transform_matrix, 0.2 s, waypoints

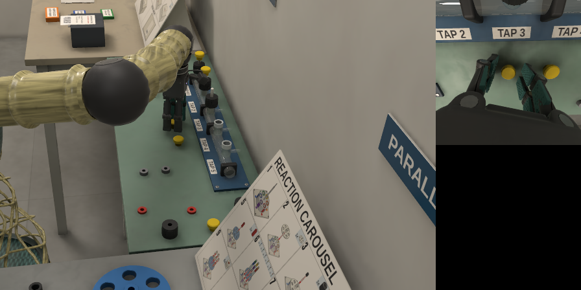R 645 52 26, 0 0 -100, -17 -98 0, 48. Camera 616 -1268 881, 9 81 -58, 100 -7 7
matrix: 0.985 -0.173 -0.001 0.645 -0.173 -0.985 -0.002 0.052 -0.001 0.002 -1.000 0.026; gripper: 0.048

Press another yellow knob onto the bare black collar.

matrix: 0.985 -0.173 -0.002 0.645 -0.173 -0.985 -0.002 0.052 -0.001 0.002 -1.000 0.026; gripper: 0.008
